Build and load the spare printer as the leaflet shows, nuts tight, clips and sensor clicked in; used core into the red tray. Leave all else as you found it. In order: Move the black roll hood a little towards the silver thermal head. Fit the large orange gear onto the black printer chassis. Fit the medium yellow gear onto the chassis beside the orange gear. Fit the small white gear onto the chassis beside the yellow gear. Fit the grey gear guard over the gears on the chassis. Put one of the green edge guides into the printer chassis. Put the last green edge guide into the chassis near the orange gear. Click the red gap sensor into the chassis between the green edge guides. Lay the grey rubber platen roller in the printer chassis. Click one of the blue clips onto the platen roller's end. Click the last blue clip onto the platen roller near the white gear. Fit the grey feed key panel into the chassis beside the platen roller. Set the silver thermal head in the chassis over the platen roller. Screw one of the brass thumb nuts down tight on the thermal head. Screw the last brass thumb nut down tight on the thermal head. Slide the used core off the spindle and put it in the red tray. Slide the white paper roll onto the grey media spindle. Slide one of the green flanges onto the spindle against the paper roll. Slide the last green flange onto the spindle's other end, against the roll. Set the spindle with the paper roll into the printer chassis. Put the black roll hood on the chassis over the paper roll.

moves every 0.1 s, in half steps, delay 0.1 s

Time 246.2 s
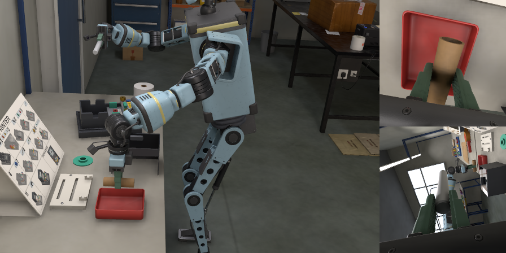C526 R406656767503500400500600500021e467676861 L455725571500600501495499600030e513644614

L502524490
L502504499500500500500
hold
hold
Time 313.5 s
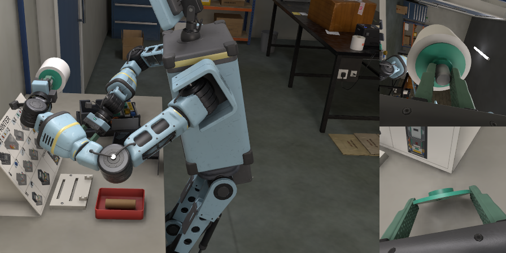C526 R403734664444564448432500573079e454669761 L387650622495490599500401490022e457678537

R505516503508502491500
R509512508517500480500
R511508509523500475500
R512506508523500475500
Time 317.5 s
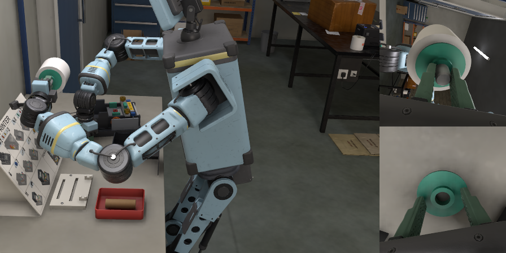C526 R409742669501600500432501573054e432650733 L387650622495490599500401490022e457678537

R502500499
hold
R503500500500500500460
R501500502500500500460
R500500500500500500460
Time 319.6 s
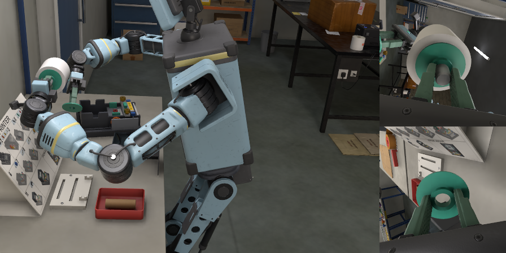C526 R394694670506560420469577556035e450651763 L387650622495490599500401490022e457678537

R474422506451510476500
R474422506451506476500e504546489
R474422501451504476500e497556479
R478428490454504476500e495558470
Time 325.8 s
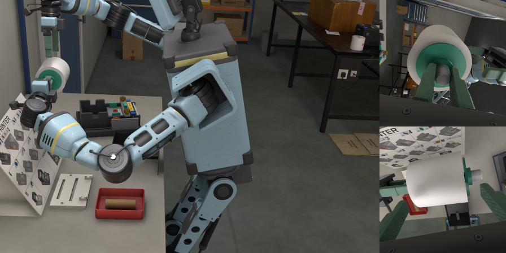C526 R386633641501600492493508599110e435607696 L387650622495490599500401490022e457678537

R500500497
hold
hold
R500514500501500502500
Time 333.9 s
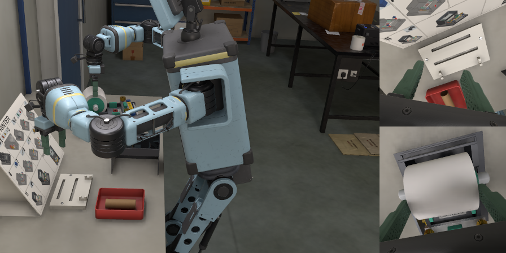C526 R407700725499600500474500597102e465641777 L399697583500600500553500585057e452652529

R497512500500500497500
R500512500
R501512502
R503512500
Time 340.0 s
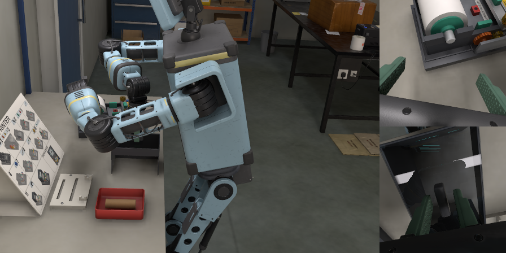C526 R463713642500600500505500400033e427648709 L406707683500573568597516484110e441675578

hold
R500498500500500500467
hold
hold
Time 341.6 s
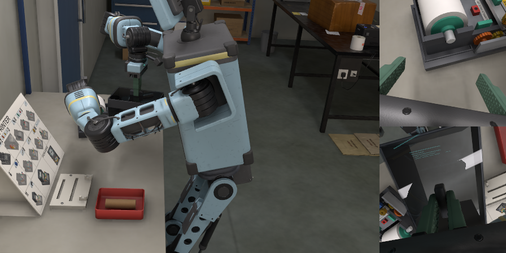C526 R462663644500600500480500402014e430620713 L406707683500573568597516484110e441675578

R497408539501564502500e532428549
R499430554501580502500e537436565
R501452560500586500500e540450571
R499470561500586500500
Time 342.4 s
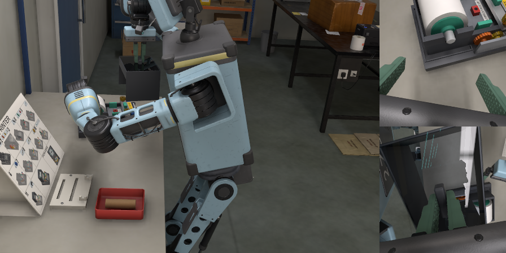C526 R461642667500600500402500480014e445600739 L406707683500573568597516484110e440676578

R484500561500586500500e548498569
R474502562500586500500e546506563
R467498563500586500500e546510560
R460496561500586500500e544512555
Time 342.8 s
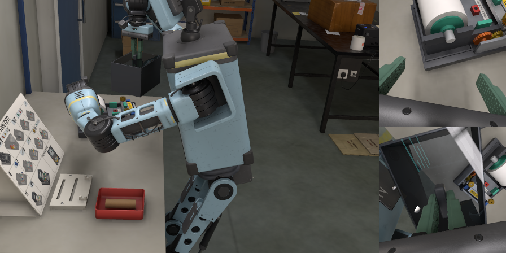C526 R457642680500600500410500544014e456600755 L406707683500573568597516484110e441676578

R451498560500586500500e536518545
R446498560500586500500e532520541
R438498560500586500500e529518533
R430498560500586500500e522516526
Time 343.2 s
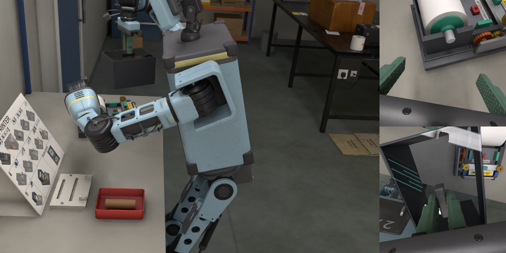C526 R446642694500600500456500590014e464604766 L406708683500573568597516484110e441676578

R422500559500586500500e513516518
R416500559500586500500e508512512
R415500557500586500500e502508506
R415502557501586502500e497504500
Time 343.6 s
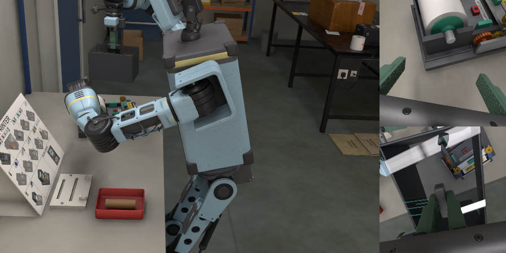C526 R429642707500600500520500598014e468607770 L406707683499573568597516484110e441675578

R416512556501586502500e494506500
R421526552500586500500e489508496
R432552547500582500500e491516502
R444580540501574502500e490528506
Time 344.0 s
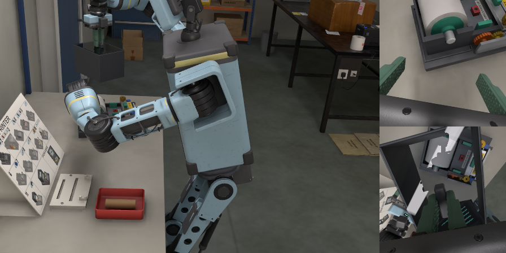C526 R410649720501600500580499560014e466610771 L406708683500573568597515484110e441676578

R465596527501560502500e495532512
R483604514500544500500e498534513
R494592505498526501500
R497574503500514500500
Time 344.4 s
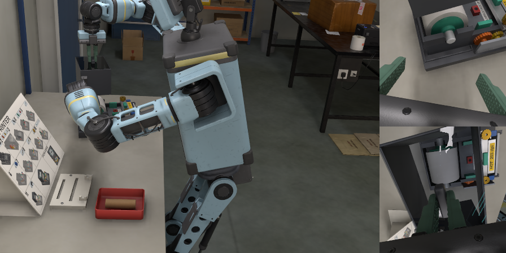C526 R405668724500600500595500530014e465615773 L406707683499573568597516484110e441675578

R497540500500506500500
hold
R502500499
hold
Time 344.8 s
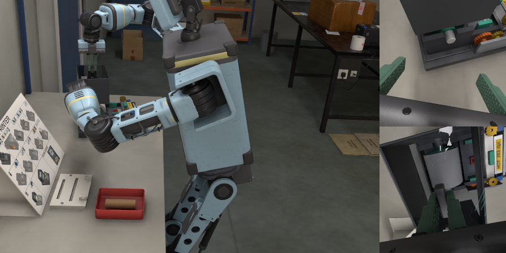C526 R405675724500600500597500526014e465619773 L406707683500573568597516484110e441675578

R500502500
R497516503
R498532504
R500544503
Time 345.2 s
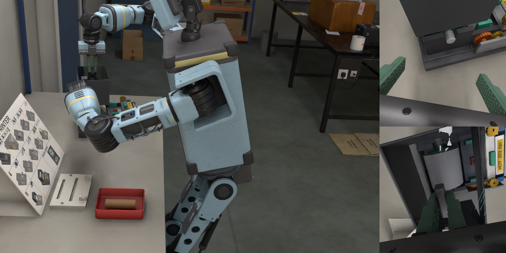C526 R405678725500600500596500526014e465620774 L406707683500573568597516484110e441675578

R498548501
R500550500
R500550500e493512498
R500550500e492512497
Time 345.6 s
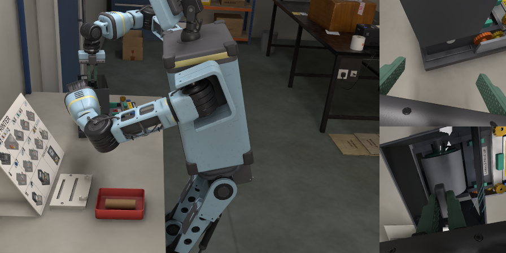C526 R405689725500600500596500526014e464624774 L406707683500573568597516484110e441675578

R500550500e493514498
R500550500e493514498
R501548502
R500526500
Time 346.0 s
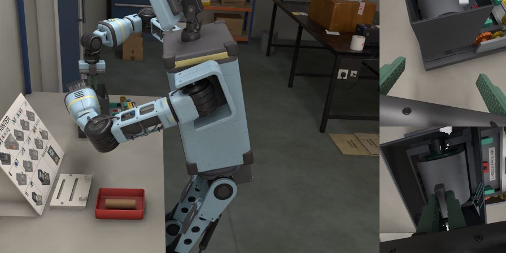C526 R405700725500600500596500526014e462626774 L406708683500573568597516484110e441675578

R500508500
hold
hold
R497496503498500494500
R494494505495500488500
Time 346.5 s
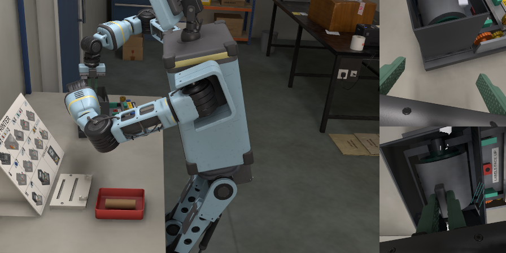C526 R405702725500600500596500526014e462628774 L406707683500573568597516484110e441675578

R495502504
R497510500
R496508501
R491502502501500502500
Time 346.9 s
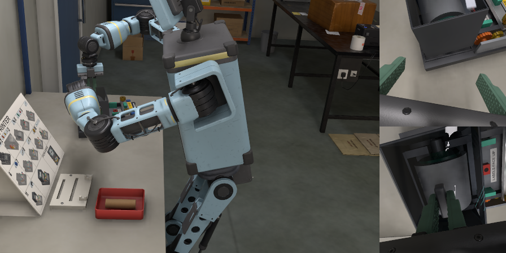C526 R404703726506600498596495526014e460628773 L406708683500573568597516484110e441675578

R499506498504500507500
R508512494508500512500
R510510494
R507506496503500503500
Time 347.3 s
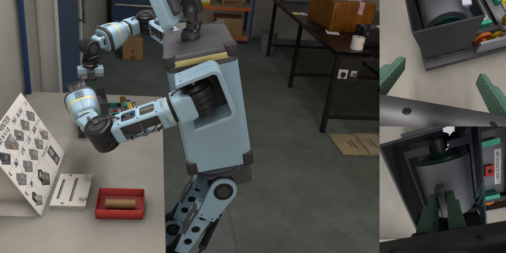C526 R404705725501600500596499526014e460629773 L406707683500573568597516484110e441675578

R506504498
hold
hold
hold
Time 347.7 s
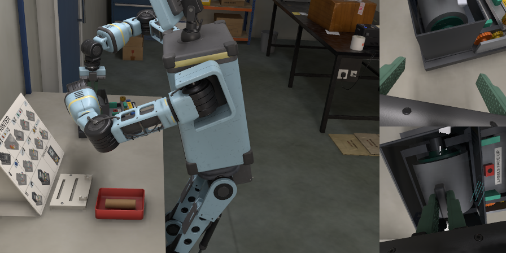C526 R405706725500600501597500526014e461629773 L406708683500573568597516484110e441675578

R501504502502500499519
hold
hold
hold
R500480500 L499498480496500498500
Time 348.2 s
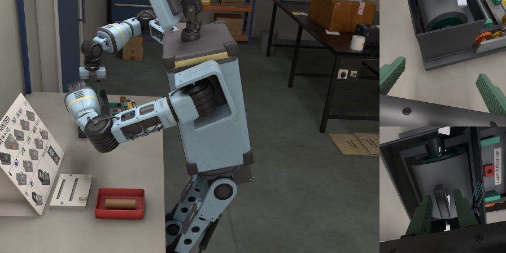C526 R405706725500600501597499526033e461629773 L406708683500573568597516484110e441675578

R501450502 L496496443487498498500
R507438523500502500500e526480515 L493490409482494497500
R519454560500506500500e553492534 L492490389476494497500
R531478592498510501500e574514547 L493490380474494494500
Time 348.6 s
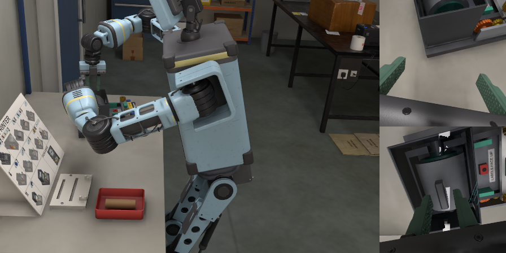C526 R406698727500600502597500526033e464626775 L405706672499578562598513485110e440673571

R537498608497512500500 L493488380472494495500
R535508606499510498500 L491488379472494495500
R532512593502510499500 L491490376472494495500e510462434
R522506566 L490486374473492496500e514460436
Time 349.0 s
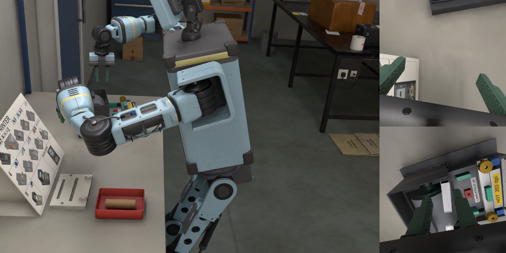C526 R413696748500600500598500518033e480632784 L403704646499589545599507488110e441666556

R510504531500502500500 L492488373473492496500e518464440
L491488376473492496500e519466445
R499500498 L491488376472492498500
L491486376472492498500
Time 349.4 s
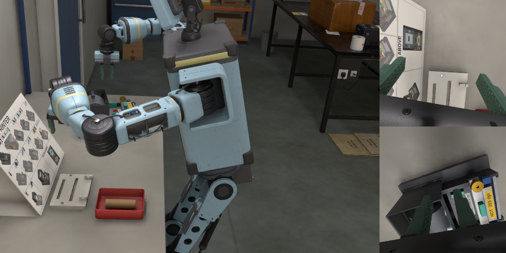C526 R416697757500600500599500515033e487635787 L401701619499596527600503493110e445658542

L491484376472492498500
L492486383475494498500
L492488399477494498500
L494492429484496500500
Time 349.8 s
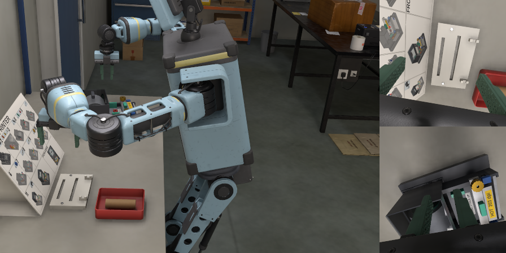C526 R416697757500600500599500515033e487635787 L400698592500600507600500498110e450652532

L497496469492498499500
Le502490499
hold
L500500500
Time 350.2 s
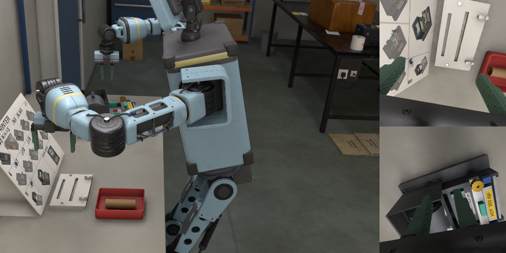C526 R416697757500600500599500515033e487635787 L399697583500600500600500500110e452650529

hold
hold
hold
R498498501
hold
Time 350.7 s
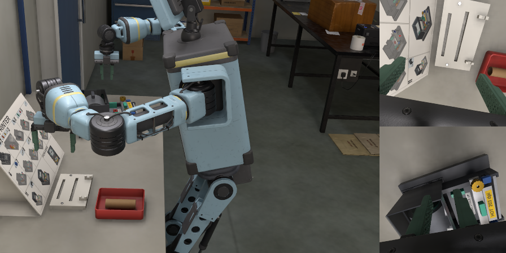C526 R416697757500600500599500515033e487634787 L399697583500600500600500500110e452650529

hold
hold
hold
hold
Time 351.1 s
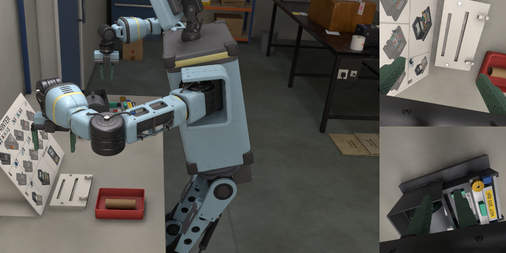C526 R416696757500600500599500515033e487634787 L399697583500600500600500500110e452650529

hold
hold
hold
hold
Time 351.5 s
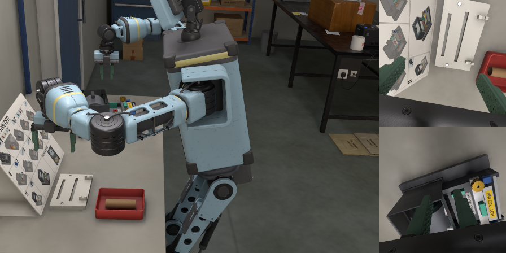C526 R416696757500600500599500515033e487634787 L399697583500600500600500500110e452650529

done
